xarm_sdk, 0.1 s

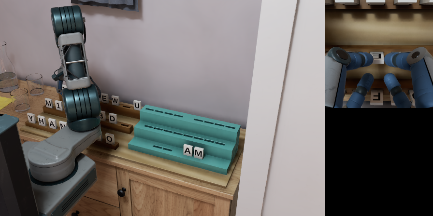R 477 217 140, 2 -1 -100, 70 71 1, 33, tips 0 -26 158, 25 0 157, 0 26 157, -26 0 158. Base. Camera -654 -722 917, 78 36 -51, 42 -91 -1
arm.set_servo_cartesian([477.4, 217.0, 139.7, 179.7, 1.1, 135.6])
arm.set_gripper_position(172)
arm.move_thumb(0.0, -25.9, 157.5)
arm.move_index(25.5, 0.0, 157.4)
arm.move_middle(0.0, 25.7, 157.3)
arm.move_ring(-25.8, 0.0, 157.6)
base.move(0.0, 0.0, 0.0)

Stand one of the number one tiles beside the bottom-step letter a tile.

arm.set_servo_cartesian([484.2, 271.3, 138.6, 179.3, 0.5, 135.6])
arm.set_gripper_position(174)
arm.move_thumb(0.0, -25.4, 157.0)
arm.move_index(25.9, 0.0, 157.0)
arm.move_middle(0.0, 25.8, 156.9)
arm.move_ring(-25.9, 0.0, 157.1)
